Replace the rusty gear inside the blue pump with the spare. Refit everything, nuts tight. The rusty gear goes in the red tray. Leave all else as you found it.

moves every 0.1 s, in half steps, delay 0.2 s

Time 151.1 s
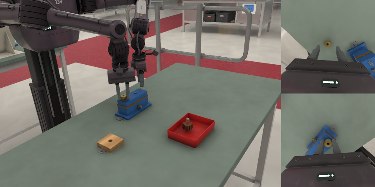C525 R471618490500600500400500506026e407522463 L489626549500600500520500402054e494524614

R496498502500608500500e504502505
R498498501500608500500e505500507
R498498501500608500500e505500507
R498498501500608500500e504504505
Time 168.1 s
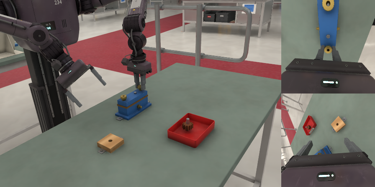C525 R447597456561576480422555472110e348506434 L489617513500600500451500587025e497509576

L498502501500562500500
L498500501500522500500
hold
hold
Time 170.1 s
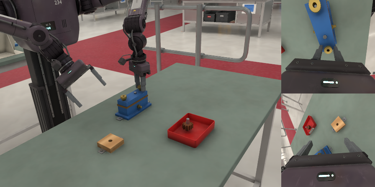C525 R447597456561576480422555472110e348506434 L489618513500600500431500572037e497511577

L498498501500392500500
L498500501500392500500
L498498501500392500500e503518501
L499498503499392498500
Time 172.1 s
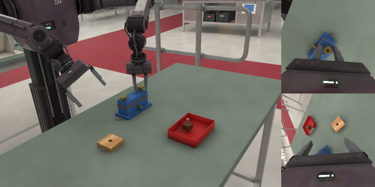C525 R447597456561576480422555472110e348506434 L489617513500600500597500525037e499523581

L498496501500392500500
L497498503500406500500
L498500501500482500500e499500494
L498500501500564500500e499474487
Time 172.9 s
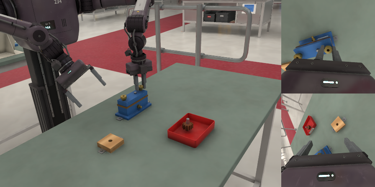C525 R447597456561577480421555472110e348506434 L489617513500600500598500520026e499521581

L499498503502608499500
L499498503500608500500
L499498503500608500500
L499498503499608498500
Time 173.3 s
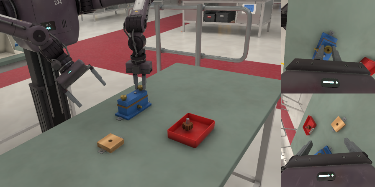C525 R447597456561576480422556472110e348506434 L489617513500600500587500450026e498517580

L499498503500608500500
L499498503500608500500e495478485
L499498503499608498500
L499498503499608498500
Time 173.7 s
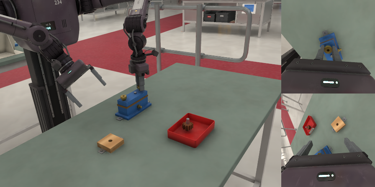C525 R447597456561576480422555472110e348506434 L489617513500600500523500403026e498513578

L499498503500608500500
L499498503500608500500
L499498503499608498500e498498490
L499498503499608498500
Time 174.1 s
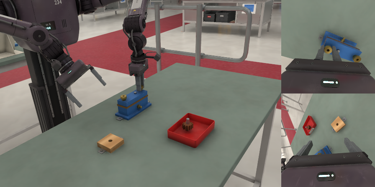C525 R447597456561576480422555472110e348506434 L489617513500600500436500423026e497509576

L499498503500608500500e500506496
L499498503500608500500
L499498503500608500500e499500492
L499498503500610500500e499506494
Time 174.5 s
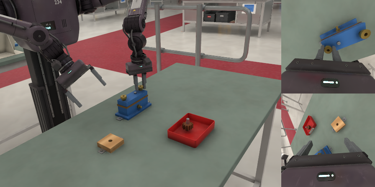C525 R447597456561576480422555472110e348506434 L489617513500600500401500483026e497509576

L499498503500608500500
L499498503500608500500e499504494
L499498503500610500500
L499498503500608500511
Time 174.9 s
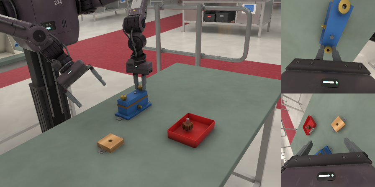C525 R447597456561576480422556472110e348506434 L489618513500600500421500561026e497510576

L499498503500608500500
L499498503500600500500
L499498503500562500500
L499498503500522500500
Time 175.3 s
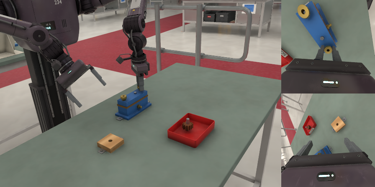C525 R447597456561576480422556472110e348506434 L489618513500600500488500599026e496506575

hold
hold
hold
hold
hold
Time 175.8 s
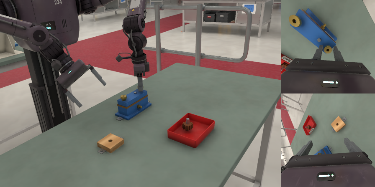C525 R447597456561576480422555472110e348506434 L489617513500600500498500600037e496505574

hold
L498498501
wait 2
L498498501500456500500
L498498501500410500500
L499500503499394498500
L499500503500392500500
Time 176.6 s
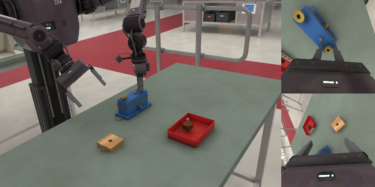C525 R447597456561576480422555472110e348506434 L489617512500600500465500594037e496508575

L499498503500392500500e503520503
L498498501500392500500
L496498502500392500500
L498498501500392500500
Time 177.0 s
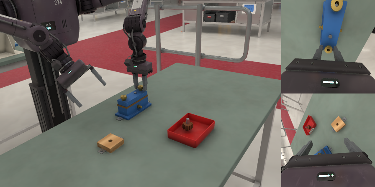C525 R447597456561576480422555472110e348507434 L489617513500600500408500539037e497513578

L498500501500392500500e503518501
L496500502500392500500
L498498501499392498500
L499498503499392498500
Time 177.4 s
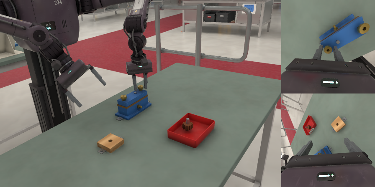C525 R447597456561576480422556472110e348506434 L489617513500600500409500459037e498517579

L499498503500392500500e501518502
L498500501500392500500
L498498501500392500500
L498498501500392500500e502512499
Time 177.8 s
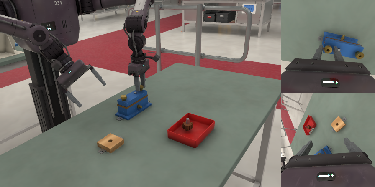C525 R447597456561576480422555472110e347507434 L489617513500600500478500402037e499521581

L499500503500392500500
L498500501500392500500e499496494
L496500502500392500500
L497496499500392500500e500502496
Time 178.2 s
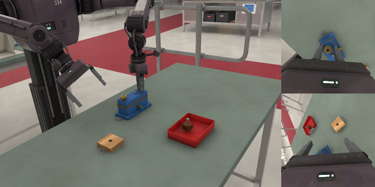C525 R447597456561576480421555472110e348506434 L489618513500600500548500412037e499523581

L497500503500392500500e498498496
L498498501500392500500
L498498501500392500500e499502498
L499500503500392500500e500492496
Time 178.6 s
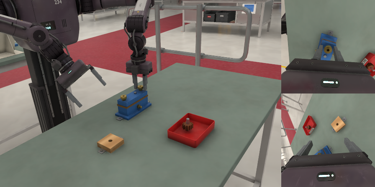C525 R447597456561576480422556472110e348506434 L489617512500600500597500475037e499523581

L498498501500392500500
L496498502500392500463
L499498503500392500500e500512500
L499498503500406500500
